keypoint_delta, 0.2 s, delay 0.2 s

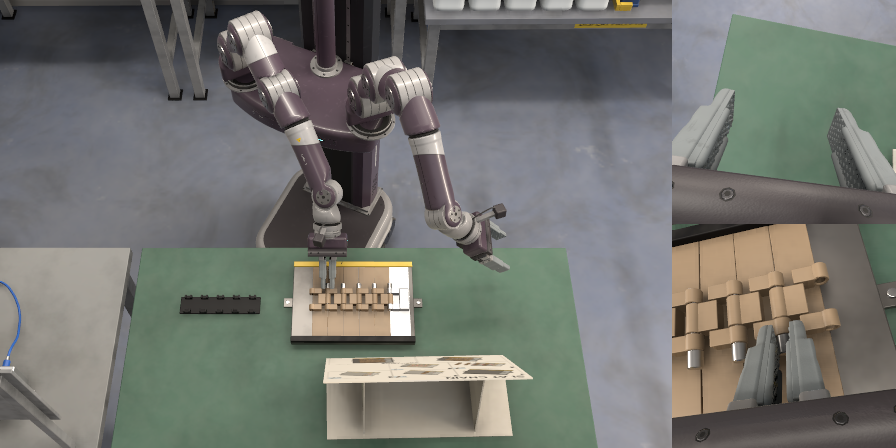R -52 1738 869, -1 70 -71, -100 0 2, 11. L 356 1614 886, 67 74 0, -1 1 -100, 77. Base. Camera 1775, -2 86 51, 100 2 0

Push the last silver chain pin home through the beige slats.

R501500499514499497482499498 L500501499 B500500500
